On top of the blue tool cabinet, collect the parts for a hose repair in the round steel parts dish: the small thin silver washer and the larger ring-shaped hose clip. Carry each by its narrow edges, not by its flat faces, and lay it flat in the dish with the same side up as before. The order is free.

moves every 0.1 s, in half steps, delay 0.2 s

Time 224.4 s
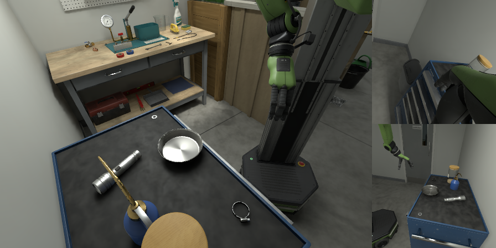C542 R566586363500600500483500401096t515488623i521606624m504606625r487607622e534479412

hold
Rm500498500
Ri498500500m500481499r500489501
Ri496500500m500456485r500458494
Ri495500500m502445462r502437467
Rm502459456r503450448
Ri498500500m502483469r502478458
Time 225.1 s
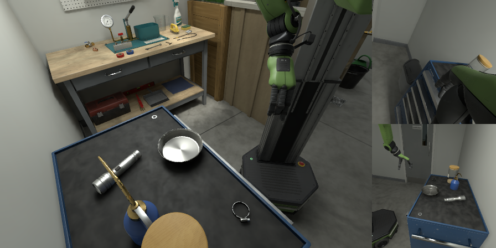C542 R566586363500600500483500401085t515488623i518605624m504572617r487576620e534479412

Rr501496480
Rm500499494r500499493
Rt500501500i500499500m500500496r500501494
R497498499497502499500t500509501i500491501r500501496
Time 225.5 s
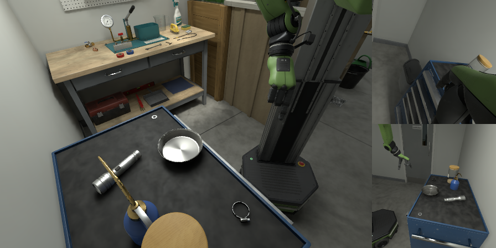C542 R566586363500600500483500401072t515488623i515605624m506544578r490539571e534479412

R492496497495504493500t500513501i500489501
R482492492489508487500t500515501i500485501
R472490489479514480500t500513500i500486500
R464492486473520474500t500512500i500488500
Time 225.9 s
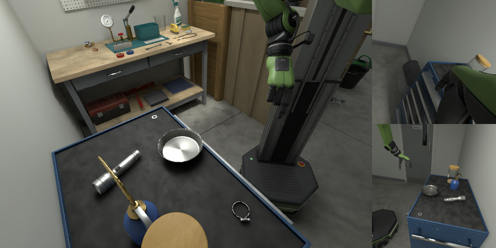C542 R565586362503600497481498402056t515498624i516595625m506544575r490540566e533480415

R460496481467524470500t500511500i500491500m500500499r500500499
R460502475462526470500t500505500i500497500m500500499r501500500
R462510470461528470500t500510499i500489499m500500499r500500499
R464518462461532472500t500499500i500501500m500500501r500500501
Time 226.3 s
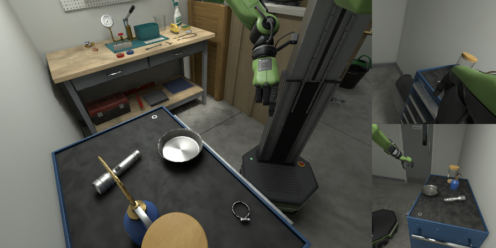C542 R558584358520595476465484408034t515513624i516580625m506544574r490540566e527497441

R462526452462536474500m500500501
R460536441465540475500
R458548426471546475500
R459556411481548478500
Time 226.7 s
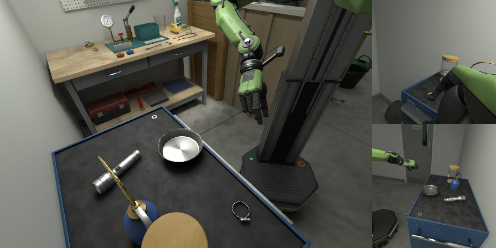C542 R550587349528579446440470426033t515514624i516580625m506544574r490540566e537533463

R460562397494546479500
R460562391505544481500
R456560393518540480500
R455556400525534482500
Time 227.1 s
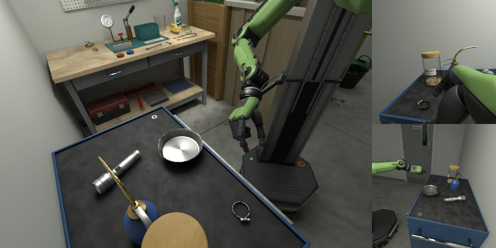C542 R542599330519569430416475452034t515513624i516581625m506544575r490540567e560566453

R457548412527528481500
R464538428526522484500
R472524455521516488500
R481512479512508493500
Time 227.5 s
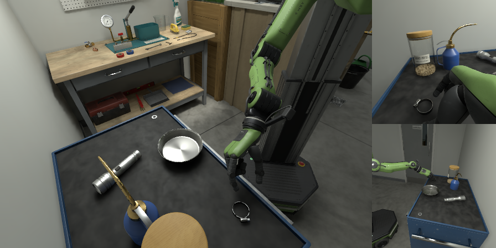C542 R534611310515577438405494470034t515513624i516581625m506544575r490540567e572573422

R488502496506504498500
hold
hold
hold
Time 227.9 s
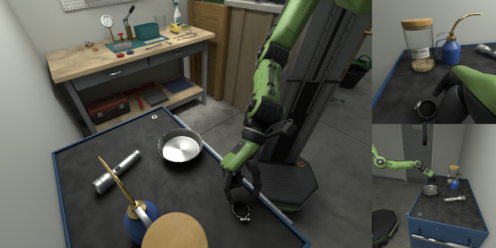C542 R532614306515581443403500475034t515513624i516581625m506544575r490540567e574570409

hold
hold
R500504500
R499508498
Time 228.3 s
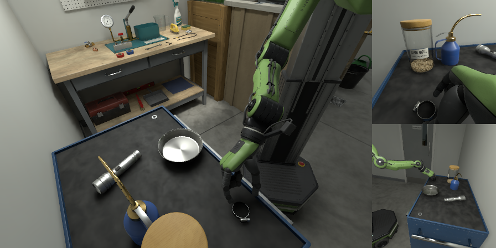C542 R531613306515581443403500475034t515513624i516581625m506544575r490540567e574570409

R499508496
R496508495
R495508493
R495508493
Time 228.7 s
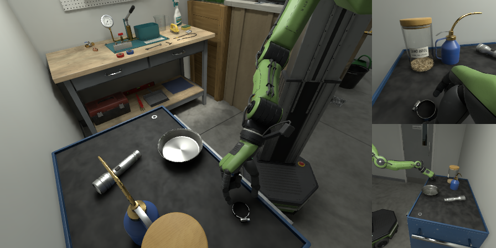C542 R531615305515581443403500475034t515513624i516581625m506544575r490540567e574569409

R495506491
R495506493
R495506493
R495506493
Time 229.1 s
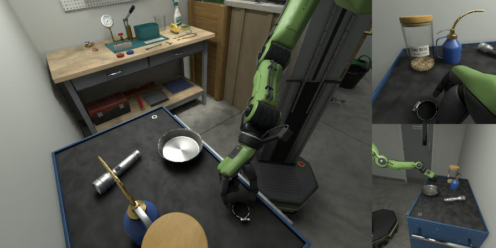C542 R530617304515581443403500474034t515513624i516581625m506544575r490540567e574568406

R496506491500498500500
R499508492
R502508493
R502508493
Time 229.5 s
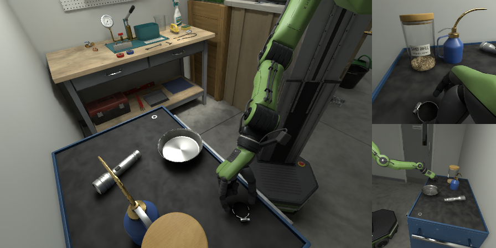C542 R529618302515581443403500474034t515513624i516581625m506544575r490540567e574567404

R500510496500498500500
R499510498
R500512500
R499510498
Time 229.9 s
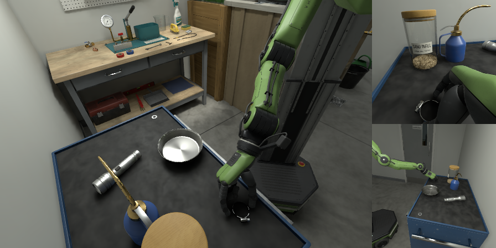C542 R529620301516581444404500473034t515513624i516581625m506544575r490540567e574566402

R500514500
R499500498t498500500i499500500
R500500500
Ri499499500
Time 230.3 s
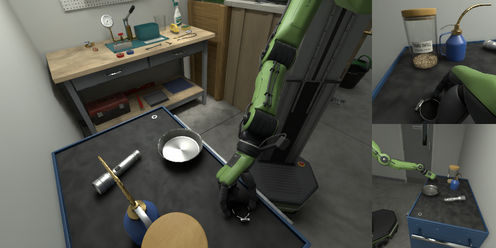C542 R529621301516581443404500473034t517513624i516581625m506544575r490540567e575566401

hold
hold
R498502501
Rt499503500i500496500
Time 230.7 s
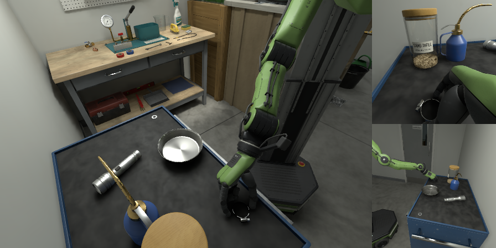C542 R529620301516581443404500473034t515513624i515581625m506544575r490540567e575566401

R498502501t499505500i500495500
Ri500495500
Rt499505500i500495500
Rt499504500i500495500
Rt499504500i500495500
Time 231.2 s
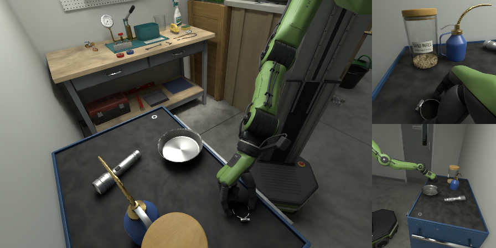C542 R529620301516581443404500473029t516516624i515577625m506544575r490540567e575566401

Rt499504500i500495500
R498502501t499505500i500495500
Rt499505500i500494500
Rt499504499i500496499m500500499r500500499
Rt499506499i500494499m500500497r500500497
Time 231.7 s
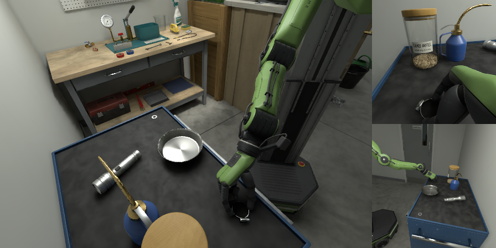C542 R529620301516581443404500473023t516519625i515572626m506544574r490540567e575566401

R500496500
R500488500t500508499i501492499m500500497r500500497
R500476500t500507499i501493499m500500497r500500497
R500470500500502500500i501494499m500500497
R500468500t501506499r500501498
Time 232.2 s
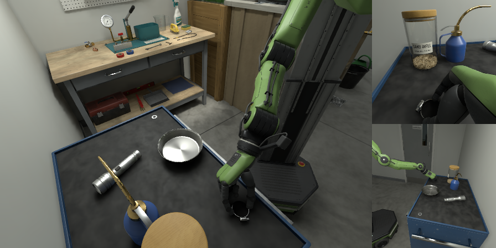C542 R529619301516581444404500473023t515520625i515571626m506544571r490540563e574566402

R502470499500502500500
R502480499
hold
R500498500
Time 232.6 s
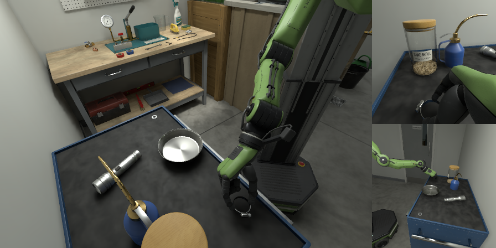C542 R529613301515581443403500475023t515519625i515571626m506544568r490541561e574567403

hold
hold
R495494508500502500500
R488488518500506500500
R472480539499512498500
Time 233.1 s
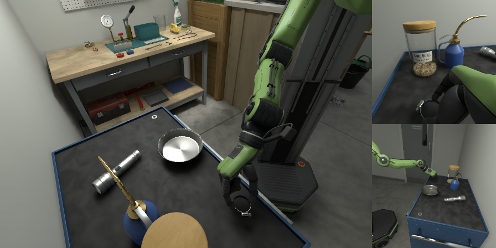C542 R529612301515581443403500475023t516519625i515571626m506544568r490541561e573567403

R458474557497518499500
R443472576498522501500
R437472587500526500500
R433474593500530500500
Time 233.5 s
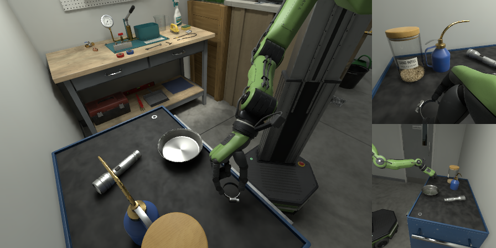C542 R522608310509581441401500484023t516519625i515571626m506544568r490541561e569568410

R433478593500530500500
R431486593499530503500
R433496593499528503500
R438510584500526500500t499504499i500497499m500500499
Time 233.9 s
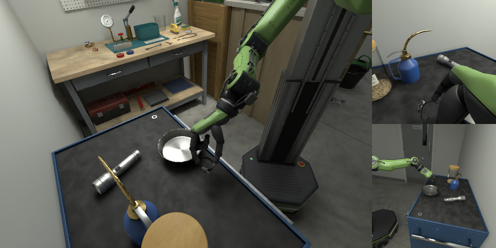C542 R508603329497580441400500505017t516523624i516567625m506544568r490541561e560566425

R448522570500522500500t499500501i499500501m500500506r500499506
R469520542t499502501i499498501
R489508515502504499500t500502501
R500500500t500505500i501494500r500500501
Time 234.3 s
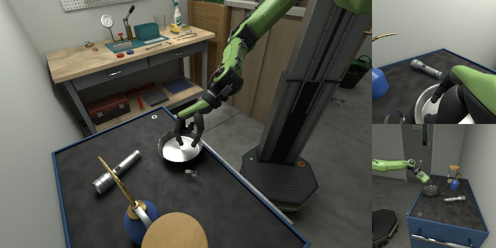C542 R495606346486580442403500522013t515526624i515565625m506543571r490540564e553561437

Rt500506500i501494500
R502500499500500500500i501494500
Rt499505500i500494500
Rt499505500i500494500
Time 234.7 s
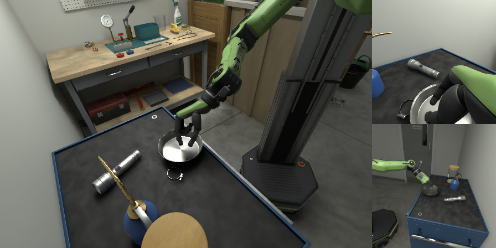C542 R495606346486581442403499523005t515531625i516559626m506544574r490540566e552561438

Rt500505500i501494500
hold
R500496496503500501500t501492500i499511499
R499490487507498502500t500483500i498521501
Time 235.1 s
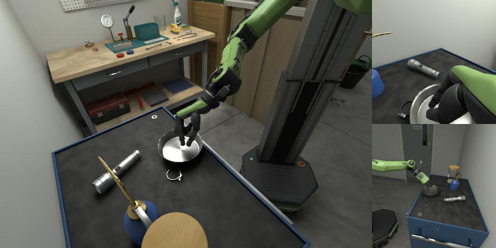C542 R495606346486580442403500523000t515537625i517552626m506544574r490540566e552561438

R496484474518496502500t500476500i498525500
R496480461529492502500t500475500i499527500
R495478448537484501500i500519499
R494480445542476499500
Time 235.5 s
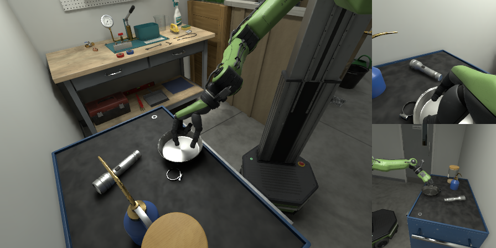C542 R494604343486585449402497521026t515518625i515574626m506544574r490540566e553561433

R491482448544470498500
R488486453544464498500
R489490461540458499500
R489492466536454503500
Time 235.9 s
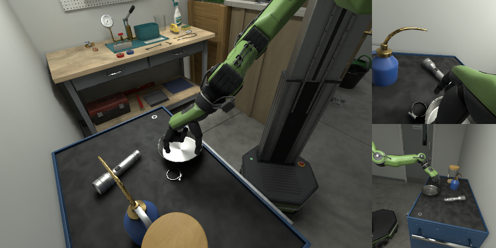C542 R493601333495597475400495501046t515505625i515589625m506544574r490540566e555558414

R488494470531452507500
R487492473528450511500
R487494477524448517500
R487496477519448522500
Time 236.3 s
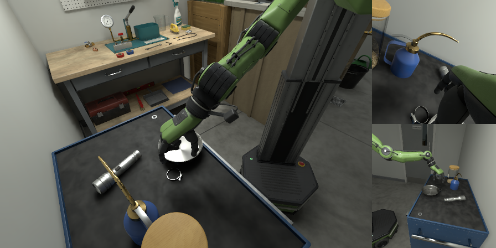C542 R490600327497600498406496467047t515505625i515589625m506544574r490540566e556550399

R486498480513450527500
R486498480506454532500
R486500482499456537500
R486498482494458539500
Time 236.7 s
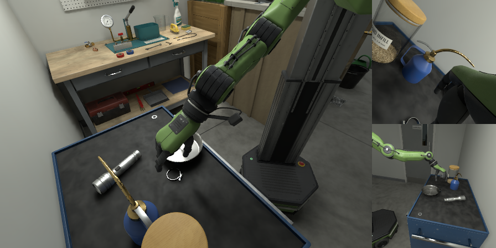C542 R487599322479597507425488435047t515505625i515589625m506544574r490540566e556547396

R489498487489462539500
R492498490487466533500
R493500494489474526500
R496498495492484518500
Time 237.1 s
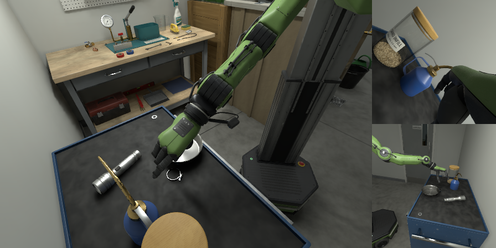C542 R483598318453588493453468418047t515505625i515589625m506544574r490540566e556553402

R499500498495492508500
hold
R500500500
R500498500500500500500
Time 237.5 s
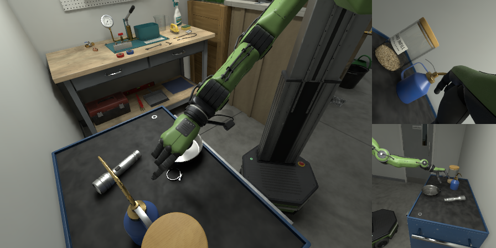C542 R482598317445582483465459415047t515505625i515589625m506544574r490540566e556555407

hold
R500506500
R500520500e500518500
R502536499e500536500
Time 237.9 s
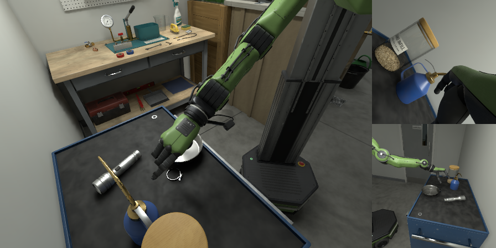C542 R482598317445582483466459416047t515505625i515589625m506544574r490540566e556555407

R502548499e500546500
R500548500e501544497
R500542500e500544500
R500526500e499536503
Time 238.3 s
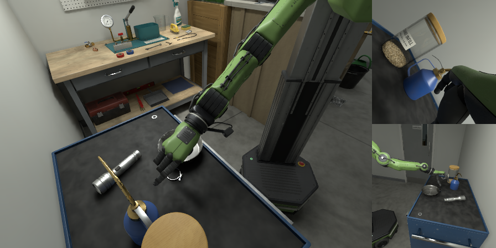C542 R482606317445582483465459415047t515505625i515589625m506544574r490540566e556561407

hold
hold
hold
hold
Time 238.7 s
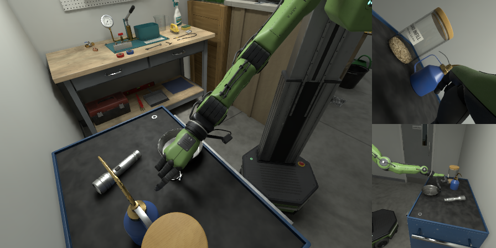C542 R482610317445582483465459416047t515505625i515589625m506544574r490540566e556568407

hold
R502502499
R502506499
R502510499
R500510500500498500500
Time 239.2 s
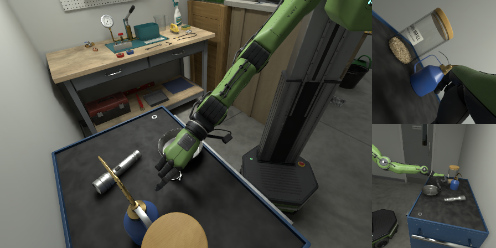C542 R482610317445582483465459416047t515505625i515589625m506544574r490540566e556568407

R500510500
R502510499
R502512499
R502510499500498500500
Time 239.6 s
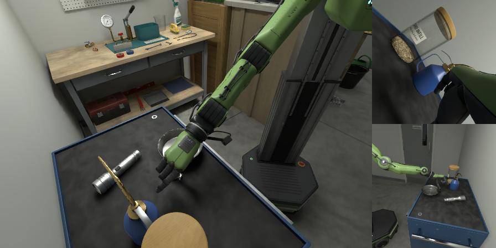C542 R482613317445582482466459415047t515505625i515589625m506544574r490540566e556568406

R502510499
R502510499
R500510500
R500510500
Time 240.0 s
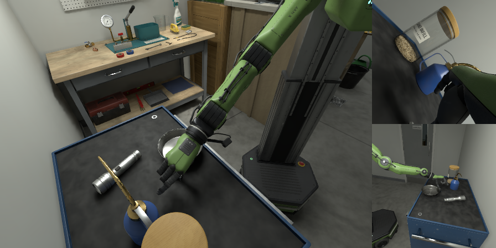C542 R483615317445582482467459415047t515505625i515589625m506544574r490540566e557568405

R502512499
R503514501500498500500t500499500
R500516500
R497502499500500500500t503498500
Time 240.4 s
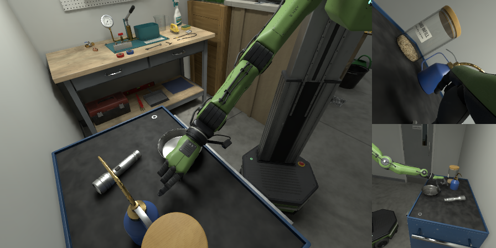C542 R483616317445582482467459415046t513505625i515589625m506544574r490540566e557567404

hold
Rt504498500
R499504503
Rt504499500
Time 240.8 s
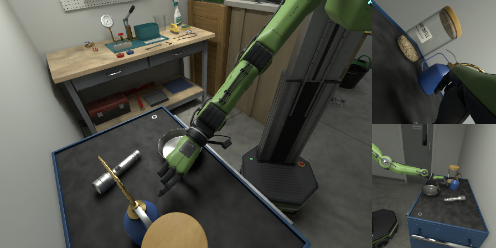C542 R483616316445582482467459415047t514504624i515589625m506544574r490540566e557567404

hold
hold
R499504503
hold
R502504493
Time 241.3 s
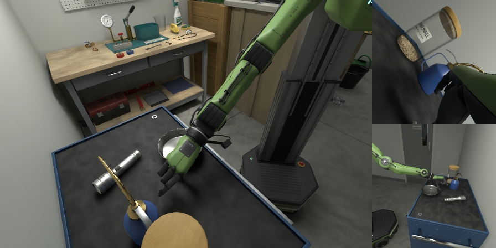C542 R483616317445582482468459415046t514505624i515589625m506544574r490540566e557567404

R502502478500498500500t504497499
R509502462
R516502453500496500500
R529502454500494500500
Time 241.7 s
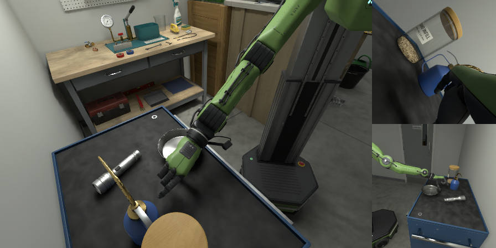C542 R483616314445582481468459414048t515503624i515589625m506544574r490540566e558566402

R540502459500492500500t503501501
R545502467500492500500
R550502474500490500500
R545502483500492500500t503500500
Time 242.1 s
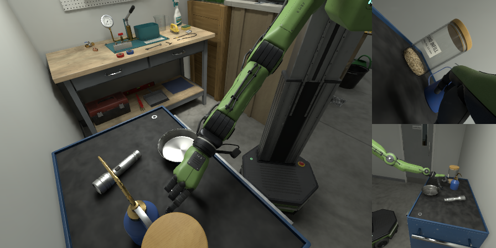C542 R490616305446582479472460413048t515503624i515589625m506544574r490540566e561563394

R537502490497494499500
R519496495
R504484499500500500500t502499500
R498466501500502500500t500499500
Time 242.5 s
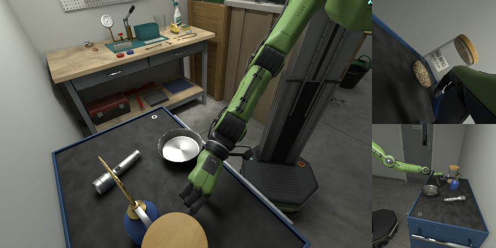C542 R498616302448582476477459412046t516505624i515589625m506544574r490540566e564567395

R500450500t498500500
R503458501500502500500t497500500
R502476499
hold
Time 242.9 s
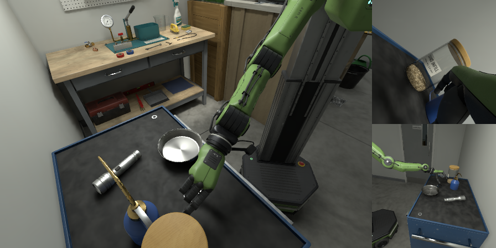C542 R498609301447582477476459412047t517504624i515589625m506544574r490540566e563569398

hold
Rt500502500i500499500
R501500504501498504500t500506500i500495500
R502498506506494510500i500495500
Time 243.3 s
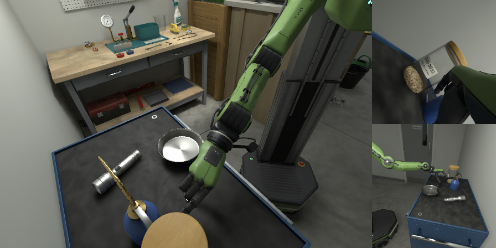C542 R498607301447582477475460412047t515504624i515589625m506544574r490540566e563569399

R502498512514488520500t500505500i500495500
R502498516520484529500t500501500i500499500
R502502523523478536500t500505500i500495500m500500499r500500499
R504506526526476539500t500503500i500497500m500499500r499500500
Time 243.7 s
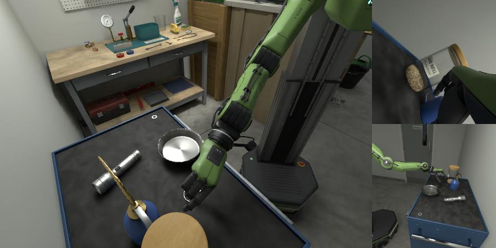C542 R498607303440578479485464408039t515510624i515583625m506544574r490540566e563570400

R506514526527474541500t500503500i500496500m500500499r500500499
R507520523527474541500t500505500i500494500m500500497r500500497
R510532520525476537500t500500501i500501500m500500501r501500500
R510536515523478532500t500499500r500500501
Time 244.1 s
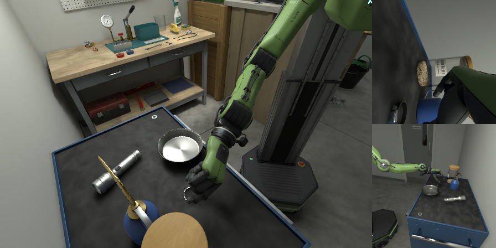C542 R498608309424562480510481402033t515513624i515579625m506543574r490540565e563574406

R510536509516484524500m500500502r500500502
R506528504510490513500
R504516500505494507500
hold
